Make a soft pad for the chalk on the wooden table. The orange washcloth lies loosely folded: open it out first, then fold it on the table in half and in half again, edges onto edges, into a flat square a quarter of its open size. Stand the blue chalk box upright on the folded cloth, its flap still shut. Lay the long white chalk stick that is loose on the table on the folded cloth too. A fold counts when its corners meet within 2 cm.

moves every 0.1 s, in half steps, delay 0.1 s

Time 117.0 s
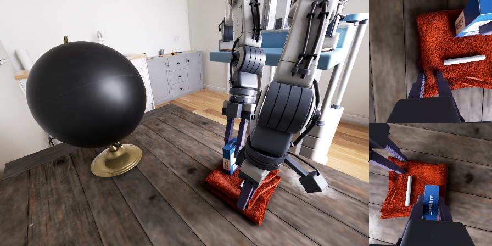C528 R524576348479593469428507569022e547470424 L525588320488599513572499569022e569486362

L500500500498500500497
hold
L500498500500500500497
hold
L502500500500500502497
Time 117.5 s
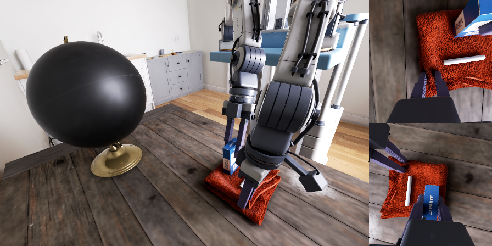C528 R524576348479593469428507569022e547470424 L525588320488599513572500569016e569486362

hold
L500500500500500500497
hold
hold
hold
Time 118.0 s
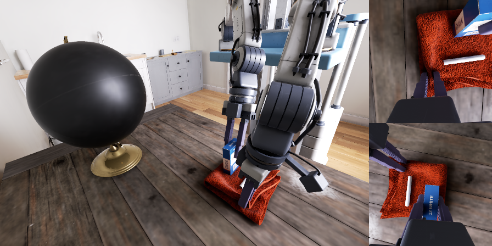C528 R524576348479593469428507569022e547470424 L525588320488599513572500569011e569486362

hold
L500500502500500500497
L500500502500500500507
L500500502500500500507
hold
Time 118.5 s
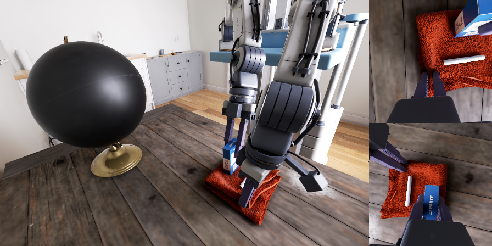C528 R524576348479593469428507569022e547470424 L525588321488599513572500570008e569486362

hold
hold
hold
hold
hold
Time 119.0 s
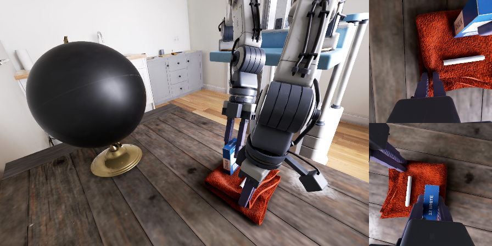C528 R524576348479593469428507569022e547470424 L525588321488599513572500570008e569485362

hold
R502488500503500503500 L502496500
R506476499506500509500 L502494498
R505472497508500508500 L505492493
R503476497506500507500 L508494488
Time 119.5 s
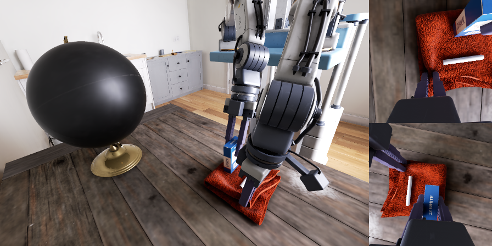C528 R525574348475593471427502569022e548469424 L525587320488598513572500570008e569485362

R502486500 L512496481
R502492500 L514498478
L516500478
L514500478
L509498486
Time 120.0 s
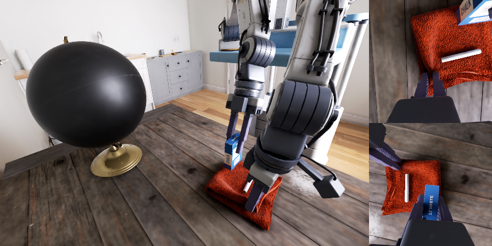C528 R525572348474593472427500569022e549468424 L528587316488598513572500570008e571487360

L505498493
hold
hold
hold
R483494516
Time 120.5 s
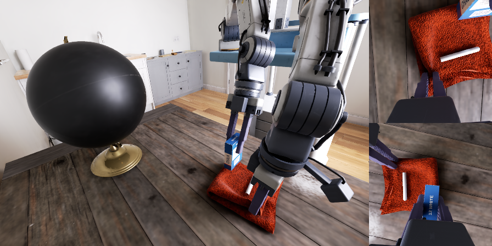C528 R525572348474593472427500569022e549468424 L529587315488599513572500569008e572488360

R464488531
R440484544500502500500 L500500500500498502500
R427488547 L500500500503496503500
R414500544500504500500 L500500500506494507500
R406510537502506500500 L500500500508492510500
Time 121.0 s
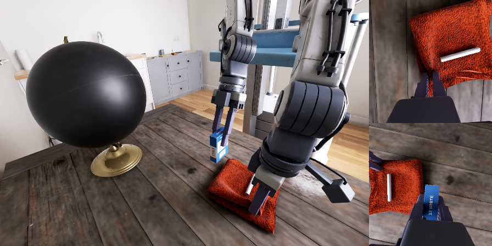C528 R512570356474593473428500570022e542463428 L529587315486598514570500571008e573488359

R403516532502508500500 L500500500511490514500
R406520527500508500500 L500500500511488514500
R426530525 L500498500511488512500
R449540518500504502500 L500498500510490510500
R474544512 L500500500508494506500
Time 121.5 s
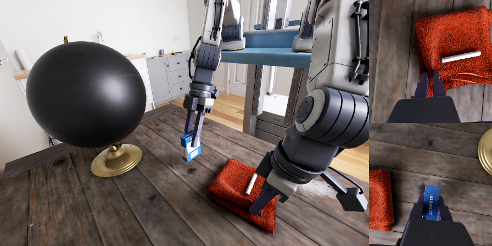C528 R494576363473593474432500573022e531467429 L529587315476595520564500577008e576489357

R487540507 L500500500
R497526503 L500500500502498502500
R498512500498500500528
hold
hold
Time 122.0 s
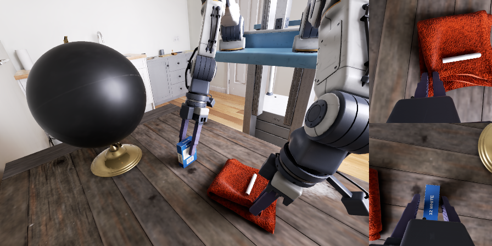C528 R492581363472593474432500573050e530471428 L529587315474594522563500578008e577491356

hold
R502494500
R505474503
R507448505
R510424508
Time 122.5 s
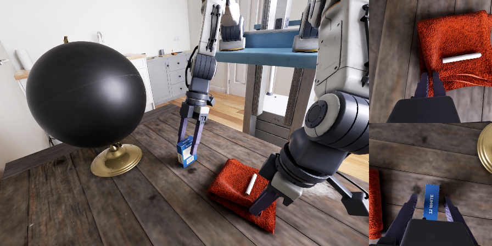C528 R493577364472593474432500573050e530468429 L529587315474594522563500578008e577491356

R517414504500498498497
R548426493500494498500
R581444476499490496497
R608462461499486494497
R619474453499484494497
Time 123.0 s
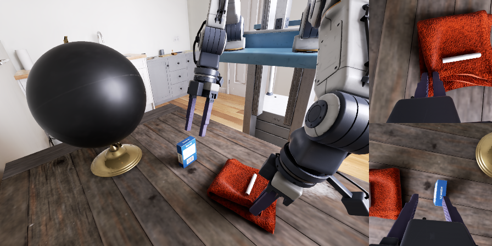C528 R505563361475593472428502570044e538456432 L529587315474594522563500578008e577491356

R619496445496484493497
R613518438497484495497
R600544433497484495497
R589558429497486495497
R573562434497490495497
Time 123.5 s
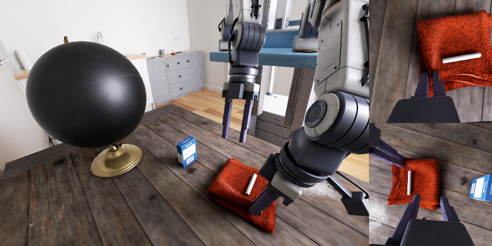C528 R529567347483593468421506560037e548464426 L529587315474594522563500578008e577491356

R558554446497492497497
R535532465498494498497
R515514484500496498497
R503502495500498498497
R500500500500500500497
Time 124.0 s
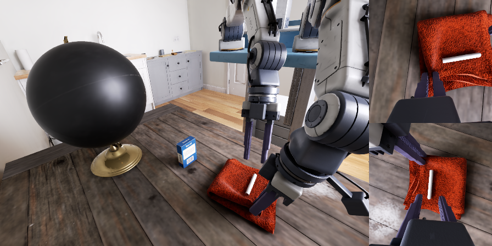C528 R537574339486593466418508557029e552474421 L529587315474594522563500578008e577491356

R500500500498500500497
R500500500500500500497
R500500500500500500496
hold
hold
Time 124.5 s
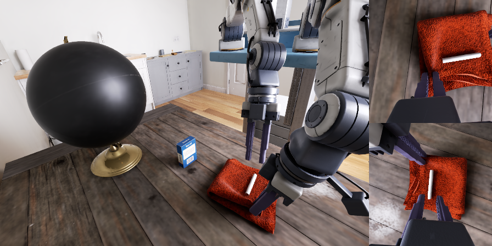C528 R537575339486593466418508557022e552474421 L529587315474594522563500578008e577491356

R497516495
R493532489
R490546484
R490548484
R492546483
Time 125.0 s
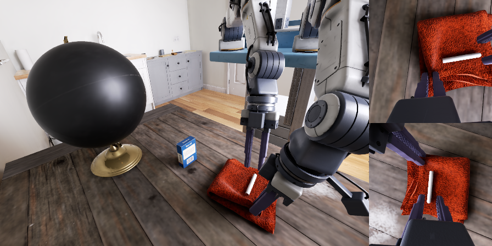C528 R535581337486593466418508557022e551482420 L529587315474594522563500578008e577491356

R495538487
R496524491
R497510497500498500500
R500502498
hold
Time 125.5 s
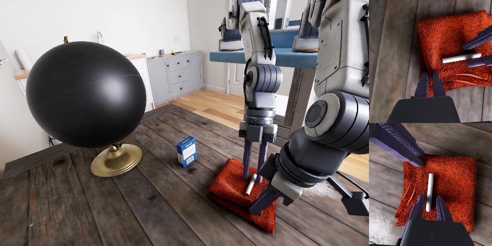C528 R535586335486593466418508556022e550488418 L529587315474594522563500578008e577491356

hold
R500500500500500500497
hold
R500500500500500500497
R500500502500500500497
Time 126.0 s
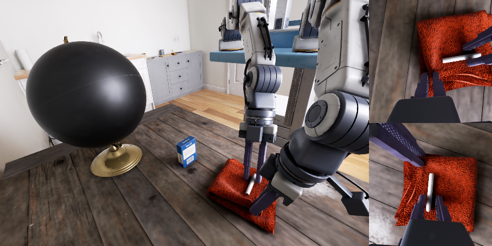C528 R535587335486593466418508556018e550488418 L529587315474594522563500578008e577491356

R500500500500500500497
R500500500500500500497
R500500500500500500497
R500500500500500500497
hold
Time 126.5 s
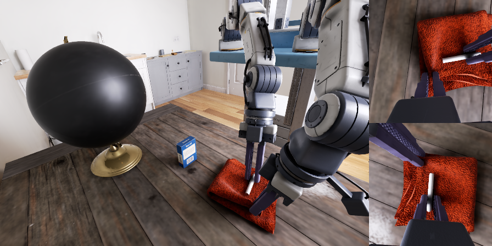C528 R535587335486593466418508556009e550488418 L529587315474594522563500578008e577491356

R500498500500500500497
hold
hold
hold
hold
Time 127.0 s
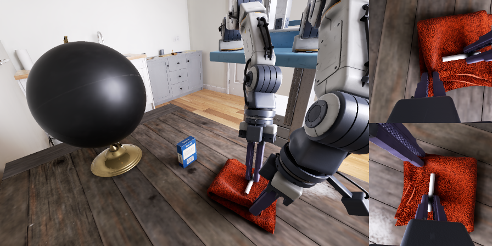C528 R535587335486593466418508556008e550488418 L529587315474594522563500578008e577491356

R500498502
R503484503
R505472505
R505474505
R503486503
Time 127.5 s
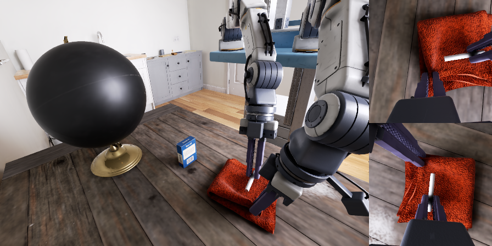C528 R535583336486593466418508556008e551484419 L529587315474594522563500578008e577491356

hold
hold
hold
R510492518
R523484538
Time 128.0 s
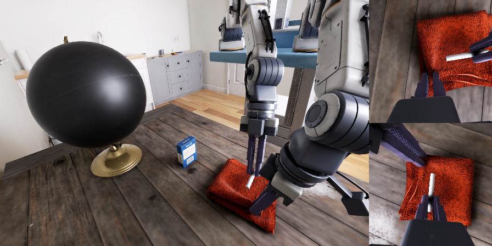C528 R536582337486593466418508556008e551483419 L529587315474594522563500578008e577491356

R540482561500502502500
R549488573503504503500
R555498582505504505500
R556504586506504507500
R554512584506504509500
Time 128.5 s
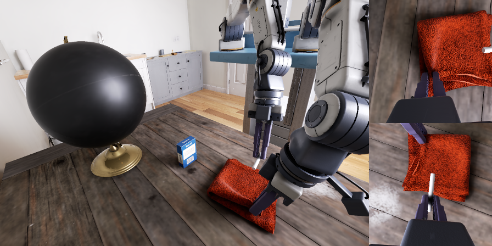C528 R546580352483593468419505558008e558468423 L529587315474594522563500578008e577491356

R550518577506506507500
R537534555
R522548534502502502500
R510552516
R504544507
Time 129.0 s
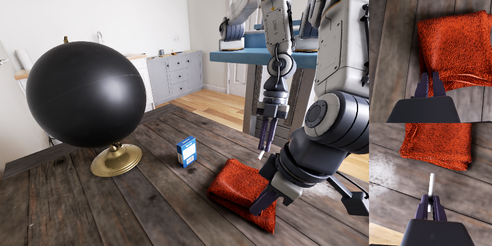C528 R554588364479593471420500560008e564468423 L529587315474594522563500578008e577491356

R500526502
R500512502500500500514
hold
hold
hold
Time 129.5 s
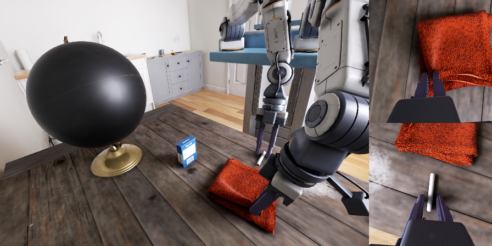C528 R554592364479593471420500560022e565470422 L529587315474594522563500578008e577491356

hold
hold
R500476502504498499500
R500454502507490496506
R496444499514470499500
